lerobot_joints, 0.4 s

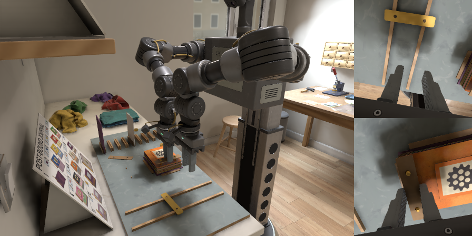R joints 97 -13 -116 86 -62 9 10, 457 65 895, 0 0 -100, 0 -100 0, 23. L joints 104 32 -116 119 -69 2 -5, 456 226 948, 0 0 -100, 0 -100 0, 31. Torso joints 762. Base. Camera 790 785 1371, -43 -83 -36, -88 47 -1
{"right_j1.pos": 97.5, "right_j2.pos": -13.1, "right_j3.pos": -116.4, "right_j4.pos": 86.0, "right_j5.pos": -62.4, "right_j6.pos": 9.0, "right_j7.pos": 9.6, "right_grip.pos": 21, "left_j1.pos": 104.2, "left_j2.pos": 32.1, "left_j3.pos": -115.5, "left_j4.pos": 119.1, "left_j5.pos": -68.6, "left_j6.pos": 1.7, "left_j7.pos": -5.1, "left_grip.pos": 28, "t1.pos": 762.4, "forward.pos": 0.0, "left.pos": 0.0, "turn_left.pos": 0.0}

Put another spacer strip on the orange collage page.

{"right_j1.pos": 96.4, "right_j2.pos": -13.2, "right_j3.pos": -117.1, "right_j4.pos": 85.3, "right_j5.pos": -61.9, "right_j6.pos": 8.3, "right_j7.pos": 9.1, "right_grip.pos": 0, "left_j1.pos": 104.2, "left_j2.pos": 32.1, "left_j3.pos": -115.5, "left_j4.pos": 119.1, "left_j5.pos": -68.6, "left_j6.pos": 1.8, "left_j7.pos": -5.2, "left_grip.pos": 28, "t1.pos": 762.4, "forward.pos": 0.0, "left.pos": -0.1, "turn_left.pos": 0.0}
